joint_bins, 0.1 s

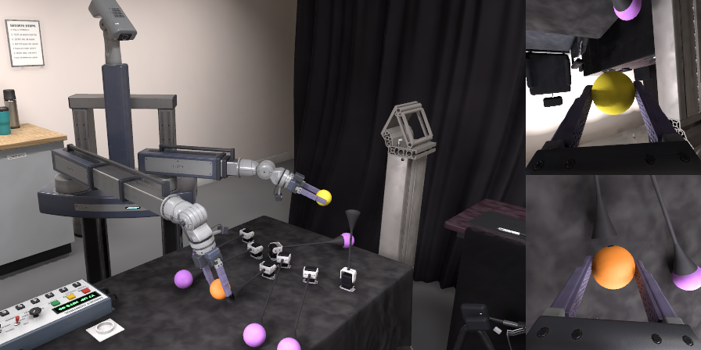R joints -42 174 206 14 -79 89, 625 425 77, -1 30 -95, 75 63 19, 58. L joints 75 2 25 0 -23 0, 218 794 210, 24 89 -40, -97 26 0, 58. Torso joints 536. Camera 1839 473 793, -96 6 -29, 5 100 1

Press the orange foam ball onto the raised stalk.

128 128 128 127 128 128 153 128 128 128 129 127 127 153 128
